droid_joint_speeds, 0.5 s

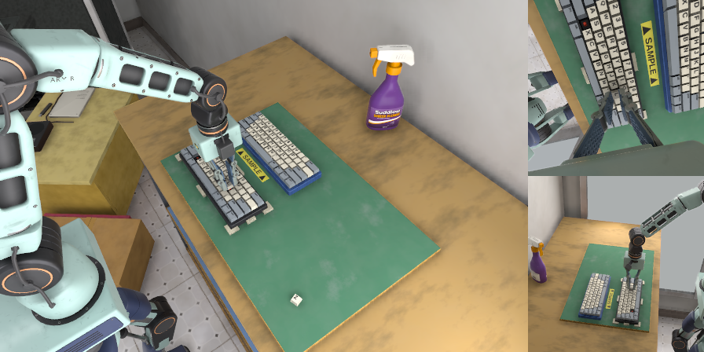R joints 11 17 21 117 -8 48 -75, 439 53 1041, 1 0 -100, 100 -1 1, 15. Torso joints 420. Base. Camera 243 -511 1754, 30 56 -77, 83 -55 -8

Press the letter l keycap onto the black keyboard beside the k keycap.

[-0.01, 0.02, 0.00, 0.01, -0.01, -0.03, 0.01, 0.89, 0.000, 0.000, 0.000, 0.000]
